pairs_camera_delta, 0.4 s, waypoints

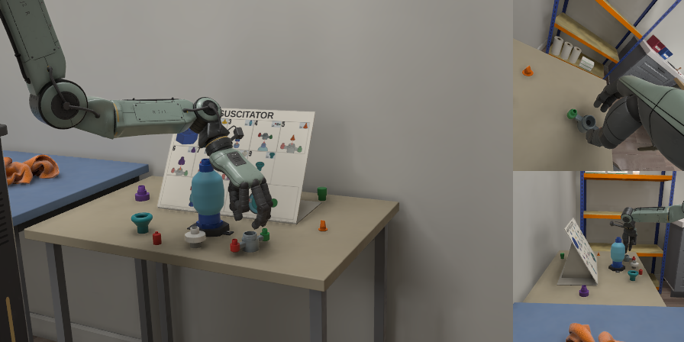R -19 108 1527, 4 96 26, 68 17 -72, 52, tips 20 21 148, 31 91 150, 8 92 150, -13 48 80. Base. Camera 1328, -4 -97 -25

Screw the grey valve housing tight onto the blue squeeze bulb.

position x=+3 y=+49 z=+12 rotation rx=-0.6 ry=+0.0 rz=-0.1 grip=+1 thumb thumb_x=+0 thumb_y=+0 thumb_z=+0 middle middle_x=+0 middle_y=+0 middle_z=+0 ring ring_x=+0 ring_y=+0 ring_z=+0
